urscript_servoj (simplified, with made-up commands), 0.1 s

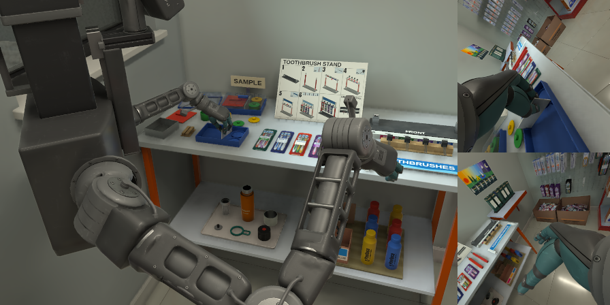R joints 56 51 -37 109 -117 75 -87, 606 -186 342, 18 74 -65, 86 -44 -27, 96, tips 15 -12 123, 21 106 124, 4 106 125, -13 107 122. L joints 2 53 15 75 81 -60 -77, 520 623 56, 29 22 -93, -74 67 -7, 0, tips 15 -39 124, 24 -52 125, 6 -53 124, -10 -41 63. Torso joints 393. Base. Camera 59 -882 871, 26 82 -51, 94 -33 -6
right: servoj([0.9833, 0.8880, -0.6440, 1.9057, -2.0447, 1.3029, -1.5187])
right: rq_move(0)
right: set_thumb([0.015, -0.012, 0.123])
right: set_index([0.021, 0.106, 0.124])
right: set_middle([0.004, 0.106, 0.125])
right: set_ring([-0.013, 0.107, 0.122])
left: servoj([0.0304, 0.9259, 0.2641, 1.3126, 1.4171, -1.0503, -1.3427])
left: rq_move(255)
left: set_thumb([0.015, -0.039, 0.124])
left: set_index([0.024, -0.052, 0.125])
left: set_middle([0.006, -0.053, 0.124])
left: set_ring([-0.010, -0.041, 0.063])
set_torso([0.393])
set_base([0.000, 0.000, 0.0000])

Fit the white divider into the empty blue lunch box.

right: servoj([0.9827, 0.8892, -0.6435, 1.9065, -2.0439, 1.3029, -1.5189])
left: servoj([0.0157, 0.9191, 0.2702, 1.3204, 1.4121, -1.0382, -1.3486])
left: set_thumb([0.017, -0.059, 0.116])
left: set_index([0.021, -0.041, 0.121])
left: set_middle([0.005, -0.044, 0.120])
left: set_ring([-0.010, -0.041, 0.060])
